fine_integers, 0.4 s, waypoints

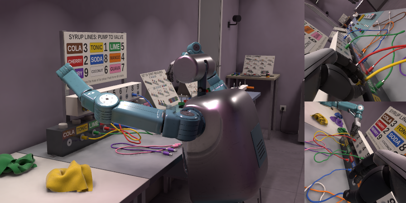R 426 -373 287, 8 18 -98, 58 79 19, 25, tips 15 27 125, 24 66 125, 6 67 126. L 652 124 202, 10 -21 -97, 0 98 -21, 12, tips 16 -34 124, 25 -60 126, 8 -62 126. Base. Camera -338 1424 520, 44 -88 -18, -89 -45 0
42650,-37320,28711,9521,29512,3023,2486,1503,2675,12455,2377,6645,12533,642,6676,12552,65232,12435,20166,-226,30292,-3216,1238,1607,-3365,12431,2519,-5994,12557,845,-6212,12623,0,0,0

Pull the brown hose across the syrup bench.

42590,-37324,28746,9514,29503,3029,2431,1495,2681,12458,2396,6609,12550,640,6603,12552,59610,10599,22574,1016,30390,-2898,2450,1549,-2740,12424,2422,-6688,12561,729,-6716,12517,-30,0,1
